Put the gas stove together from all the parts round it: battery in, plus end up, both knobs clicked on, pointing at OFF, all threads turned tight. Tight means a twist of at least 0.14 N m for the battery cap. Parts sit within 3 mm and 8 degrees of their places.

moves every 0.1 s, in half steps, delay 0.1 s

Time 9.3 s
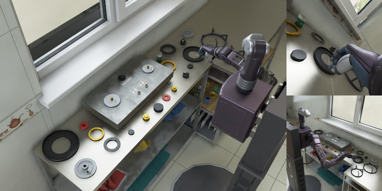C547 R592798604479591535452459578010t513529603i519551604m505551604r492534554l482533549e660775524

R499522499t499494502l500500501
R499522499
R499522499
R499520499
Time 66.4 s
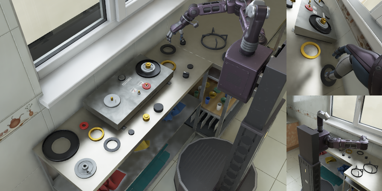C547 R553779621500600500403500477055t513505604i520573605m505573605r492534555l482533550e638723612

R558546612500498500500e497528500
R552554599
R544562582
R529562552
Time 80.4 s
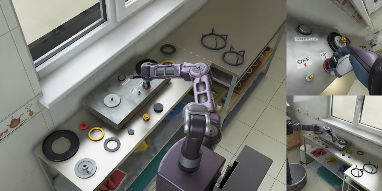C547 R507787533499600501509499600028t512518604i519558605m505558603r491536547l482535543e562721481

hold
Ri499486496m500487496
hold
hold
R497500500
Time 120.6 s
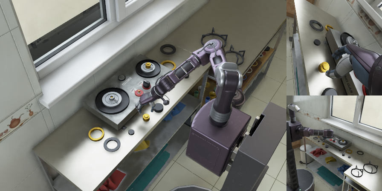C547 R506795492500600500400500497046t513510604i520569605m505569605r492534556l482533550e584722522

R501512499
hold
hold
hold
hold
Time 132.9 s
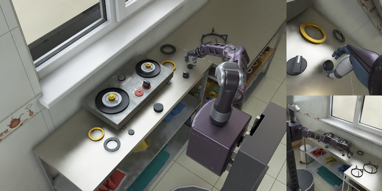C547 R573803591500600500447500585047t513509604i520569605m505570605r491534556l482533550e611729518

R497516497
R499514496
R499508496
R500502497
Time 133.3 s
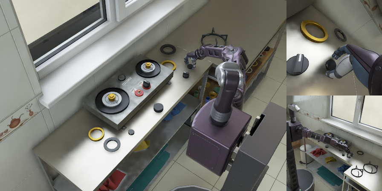C547 R573806591500600500447500585047t513509604i520569605m505570605r491534556l482533550e610731518

hold
hold
hold
R499498496501498501500t500505500i500495500m500495500
hold
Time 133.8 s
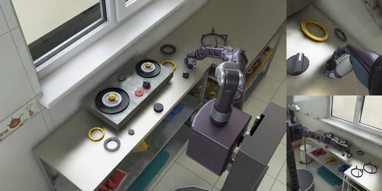C547 R573807591500600500447500585047t513509604i520569605m505570605r491534556l482533550e610731518

Rt500505500i500495500m500495500
Rt500504500i500495500m500495500
Rt500504500i500495500m500495500
Rt500504500i500495500m500494500
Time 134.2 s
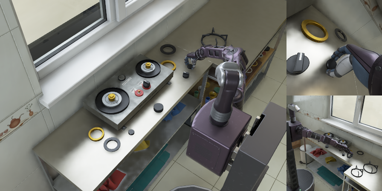C547 R573807591499600501446499584037t513514604i520564605m505564605r491534556l482533550e610731518

Rt500499500i500495500m500499500
Ri500495500
Rt500505499i500499500m500497499
Rt501512498i499499499m500495498r500500498l500500498
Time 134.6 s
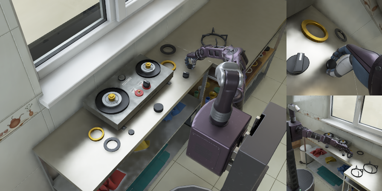C547 R573807591499600501446499584033t513514605i520559605m505561606r491534556l482533550e610731518

hold
Ri499497500m500495499r500500497
R499498499i500496500l500500498
Rt500509499r500500498
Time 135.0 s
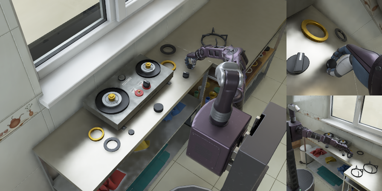C547 R573807591499600500446499584031t513517604i520560605m505561605r491534553l482533548e610731518

Rm500494498r500500498l501500498
Ri499496499r500500498l501501498
R496484493499502499500t500510498r500500498
R489460488r500500498l500500498
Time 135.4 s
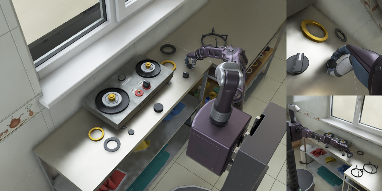C547 R573807591499600500446499584031t513516605i520559606m506560605r492534551l483534546e610731518

R470438473t501511498r500500498l500500498
R443430452501498499500i500496499r500501498
R420432435t501512498i500495499m499493498r500501498
R409440426500496500500t500513498l500501499
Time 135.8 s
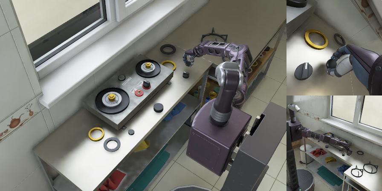C547 R565795585500600500446500584031t513516604i520559605m506560605r492534549l482534544e616724517

R406450423r500501499
R405458422500496500500
R401460420500494500500
R402462419
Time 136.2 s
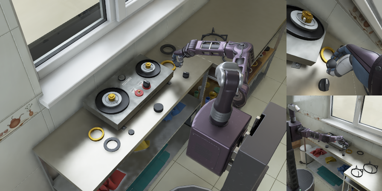C547 R549787572500600501445500583030t513517605i520559605m505560605r492535548l482535543e615722517

R402464416497494500500
R404466414499494501500e445480514
R407470412500494500500e441476513
R410470406500494500500e434474511
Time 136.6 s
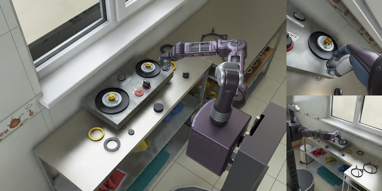C547 R527779554500600500441500581030t513517605i520559605m505560605r492535547l482535543e603717520

R413472406500494500500
R411472405500494500500
R411478408
R407480409499496501500e404480495
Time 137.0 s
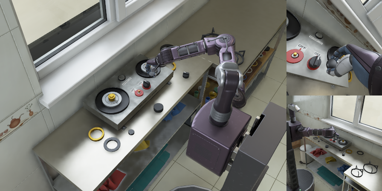C547 R512774538500600501439500579030t513517605i520559605m505560605r492535547l482535543e592714521

R402484413499494501500e396470486
R398488420500494500500e392474479
R395492425500494500500e387486470
R389498428e384496462
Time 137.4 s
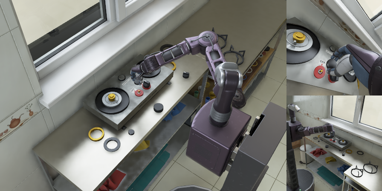C547 R492771521500600500436500577030t513517605i520559605m505560605r492535547l482535543e571709519

R390502435500496500500
R392508446
R413518463
R443526482500498503500
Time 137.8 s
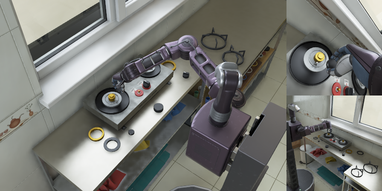C547 R468772508501600500434501575030t513517605i520559605m505561605r492535547l482535543e545711508

R472526496
hold
hold
hold
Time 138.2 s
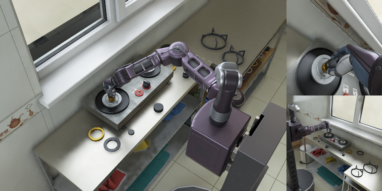C547 R462776506500600500433500575030t513517605i520559605m505560605r492535547l482535543e541714506

hold
hold
hold
R503500500
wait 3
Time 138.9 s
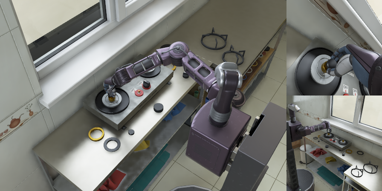C547 R462777507500600500433500575030t513517605i520559605m505560605r492535547l482535543e542714507

hold
R500502497501500499500
R499506496
R499508496
R500508497
R502508496
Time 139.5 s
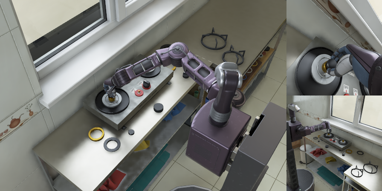C547 R462778507501600500433500575030t513517605i520559605m505560605r492535547l482535543e541715506

R501510499
R500506497
hold
hold
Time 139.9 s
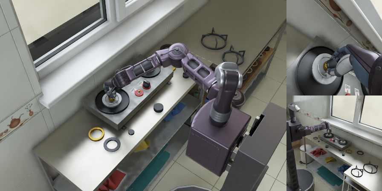C547 R462779507501600500433500575032t512516605i520560606m505561605r492535547l482535543e541716506

hold
Rt500506499i499497499m500497499
Rt500501500i500500501m500499500
Rt500498500i500502500m500502500
R500496497500498500500t500496500i500504500m500504500
R500474497500492500500t500492500i500510500m500509500r500500501l500500501
R502448496500482500500i500509500m500507500r500500503l501498502e518466508
R508426490500460500500t500496500i500506500r500499503l500498504e535458517
R512418484500440500500r500499506l500499503e548458524
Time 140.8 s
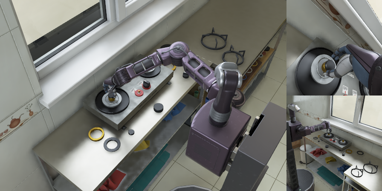C547 R462773506501600500427500569047t512509605i520569606m505569605r492535549l482534544e545711508

R517424477500430500500t500501500r500499504l500500502e555468525
R523436469500428500500r500499504l500501503e550478522
R528462459500428500500r500500502e547494522
R532484452500428500500l500500501e540506520
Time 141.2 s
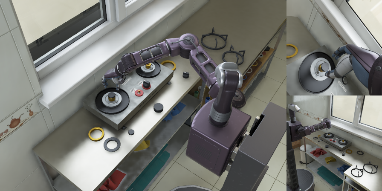C547 R465760503500600501406500534048t512509605i520570606m505570605r492534554l482533547e552706512

R534506448500426500500l500499502e530520519
R534520448499426499500
R532530449499426499500l500500501
R532532449500426500500
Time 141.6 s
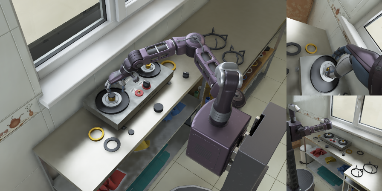C547 R473761492500600501402500478048t512509605i520570606m505570605r492534555l482533550e559712516

R534536448500424500500
R534538448500424500500l501500500
R535546447500424500500e489544497
R537558445500428500500
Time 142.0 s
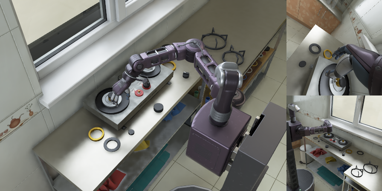C547 R479768482500600500426500433048t512509605i520570606m505570605r492534555l482533550e558721516

R535582447500444500500
R532602452500466500500
R526616463500484500500e496560493
R517610477500494500500e498554491
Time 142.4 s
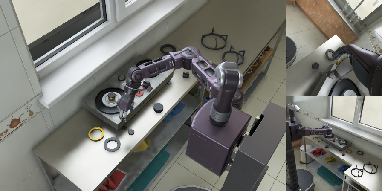C547 R486785473500600500452500412048t512509605i520570606m505570605r492534555l483533550e556732515

R509590486
R503566494
R500534497
hold
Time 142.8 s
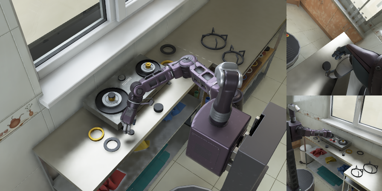C547 R487802470500600500453500412048t512509605i520570606m505570605r492534555l483533550e556740513

hold
R500498497
hold
R500502497t500504500i500498500m500498500
R500508497t501518497i499492499m500491498r500500499l500500499
R500514497t500506499i500497499m500496499r499500500l500499500
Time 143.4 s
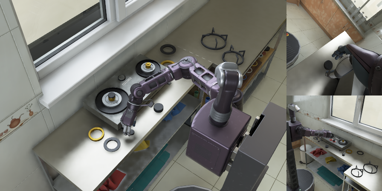C547 R487803470500600500453500412047t512510605i520569606m505569605r492534555l483533550e556740513

R500516497t502520495i499489498m500488497r500500498l500500499
R501514499t500492501i501502500m500503501r500500501l500500501
R500512500
R499508499t499485502
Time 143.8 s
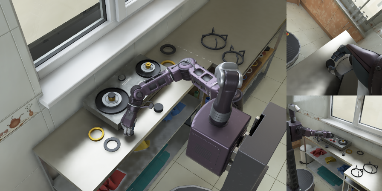C547 R487806470500600500453500412022t514525602i519561604m505560604r492534554l482533549e556742513

Rt499493501
R500500497t500498500
hold
Rt500501500
Rt500506500i500495500m500495500
hold
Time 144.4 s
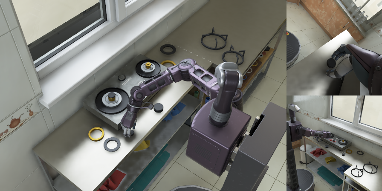C547 R487807470500600500453500412041t513512604i520566605m505566605r492534556l482533550e555743512

hold
Rt500504500i500496500m501495500
Rt500504500i500496500m501495500
Rt500504500i500496500m500495500
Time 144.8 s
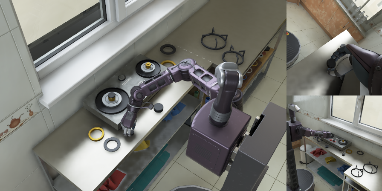C547 R487807470500600500453500412030t513518605i520560605m505560605r492534556l482533550e555743512

Rt500505500i500496500m500495500
Rt500501500i499500500m500499500
Rt500506499i499499500m500498499r500500499l500500499
Rt501511497i499497499m500496498r500500497l500500498
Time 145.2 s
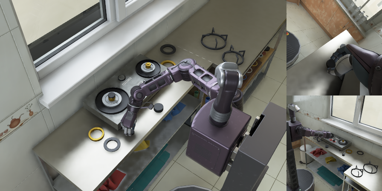C547 R487807470500600500453500412027t513518605i520558605m506557606r492534556l482533550e555743512

Rt501513497i499495499m500495498
Rl501500498
Ri499493499m499493498r500500498l501500498
Rr500500498
R503486497r500500498l500500498
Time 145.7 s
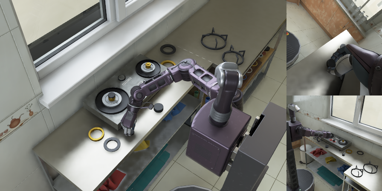C547 R487807470500600500453500412025t513520604i520558605m505557605r492534552l483533547e555743512

R503460497
R506428503t500512497r500500498l500500498e508456515
R508402512e515440519
R512388525
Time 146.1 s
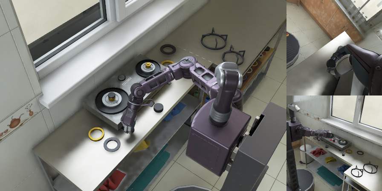C547 R488800471500600500453500412024t513520604i520558606m505557605r492534551l482533546e557739514

R512386540r500501498l500501498
R514396560500502497500
R516412577500504497500
R521430594500512500500e547466517
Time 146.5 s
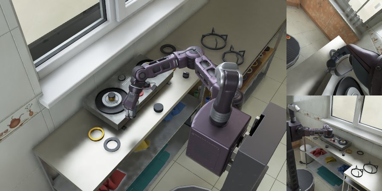C547 R491776481500600500452500412024t512520604i520558605m505557605r492535548l482534543e564726518

R523452606500526500500r499501499l500501499e557474516
R530470613500538500500e562484514
R533484614501544499500e565494512
R538492614501550499500e568498509
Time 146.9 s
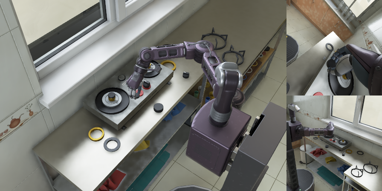C547 R495768499500600500440500420024t512520604i520558605m505557605r491535547l482535543e573722521

R544498611500554500500e568496506
R550500612500556500500
R554498610501558499500
R554500608501558499500
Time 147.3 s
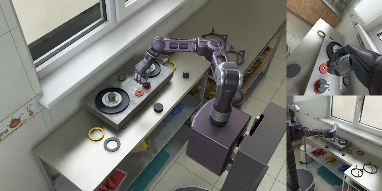C547 R505767525500600499413500451024t512520604i520558605m505557605r491535547l482535542e589722522

R553502609501556499500
R541506611501554501500
R523510614501552501500
R499518609501546499500
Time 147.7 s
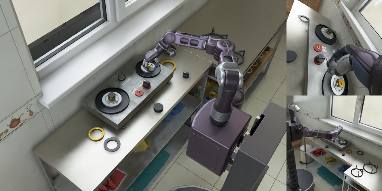C547 R515768548500600499401500488024t512520604i520558605m505557605r491535547l482535542e595723522

R474528596501538499500e433504504
R465534572501528499500
R469534544503518500500
R482528516503508500500
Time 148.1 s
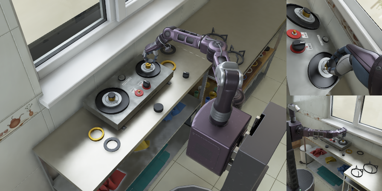C547 R511774566501600499401501512024t512520604i520558605m505557605r491535547l482535542e583725522

Rt499512497m501494498r500501500
hold
hold
hold
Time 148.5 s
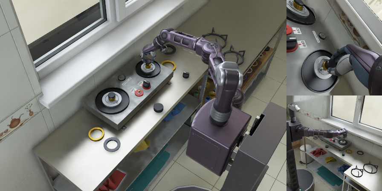C547 R509777567500600500401500514024t511520604i520557605m506557605r491536547l482535542e581726522

hold
R499498496t502512497
hold
R499498496
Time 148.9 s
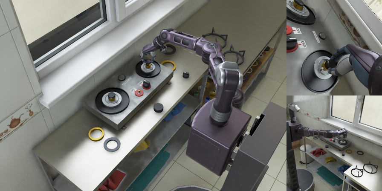C547 R509777567500600500401500514024t510520604i520557605m506557605r491536547l482535542e581726522

hold
hold
Rt503512498
R500500497499500499500
R500502494496500498500
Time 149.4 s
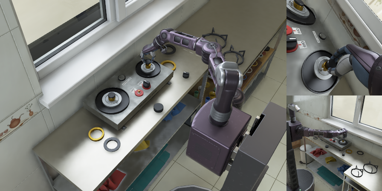C547 R509777567500600500401500514025t512520604i520557605m506557605r491536547l482535542e581726522

R500506494496500498500
R502508496
R500508497499500499500
R500508497
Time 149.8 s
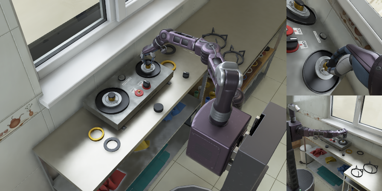C547 R509778567501600497401502514025t513520605i520557605m506557605r491536547l482535542e580727522

R500506497
hold
hold
Rt500509498i500496499m499496499
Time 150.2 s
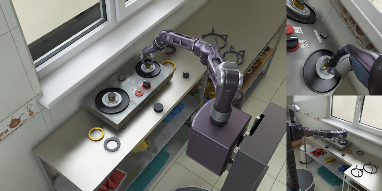C547 R509779567502600497401502514024t513520605i520557605m506556605r491536547l482535542e579727521

Rt500503500i500498500m500499500
Rt500499500i500501500m500501500
R500494497t500497500i500503500m501503500
R503472497t500495500i500505500m500505500
R511450498501502501500t500487499i500514499m500515499r500498502l500499503
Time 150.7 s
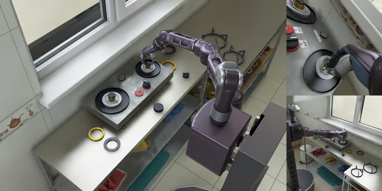C547 R509778567502600497401502514030t512517605i520560606m506560605r491536547l482535542e580726522

R541444501501506501500t500490500i500511500m500512500r500499503
R575458502501510501500t500494500m500508500r500498506l501498505
R606486507501512499500l500499502
R624510509503516500500r500500502
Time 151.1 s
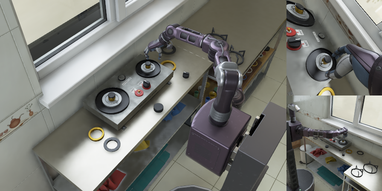C547 R522770568501600498402501520051t512507605i520571606m506571605r492534552l482533547e594723522

R631532508501518501500r500500502l500500501
R628542508501518501500
R624552506500516500500
R617562507501516499500r500500502l500500501
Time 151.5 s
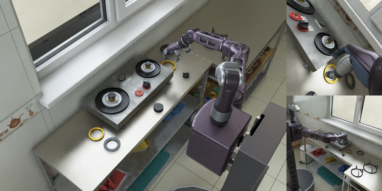C547 R548778570500600499405500532051t512508605i520571606m506571605r492534554l482533548e615725517

R600576506503514500500l500500501
R578582505503512500500l500500501
R548574502500510500500l501500501
R521558500l501500501
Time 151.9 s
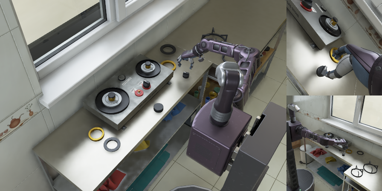C547 R565793571500600500408500540051t512508605i520571606m506571605r492534556l482533549e623727513

R501532499
R497512497501500499500l500500501
hold
hold
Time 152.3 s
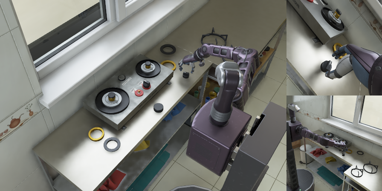C547 R565798571500600500409500541051t512508605i520571606m506571605r492534556l482533550e622728513

R499498499
R499504499
R497512500
R497518500
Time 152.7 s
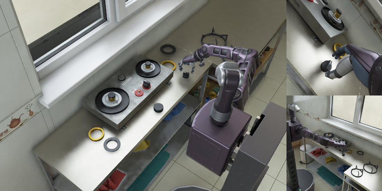C547 R565798571500600500409500541051t512508605i520571606m506571605r492534556l482533550e622728513

R497520500
R497522497
R499522496
R500518497
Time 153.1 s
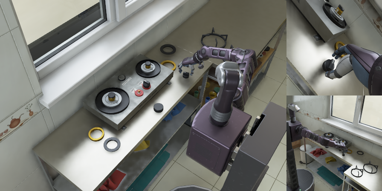C547 R565803571500600500409500541051t512508605i520571606m506571605r492534556l482533550e621730514

R499514499
R499510499
hold
hold
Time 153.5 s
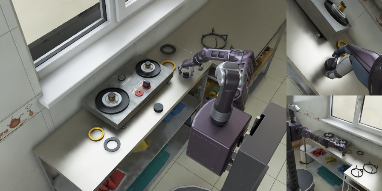C547 R565806571500600500409500541051t512508605i520571606m506571605r492534556l482533550e619731514

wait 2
Rt501504500i500496500m500495500
R499498499499498501500
Rt500504500i500496500m500495500
R497498497500500500500t500504500i500495500m500495500
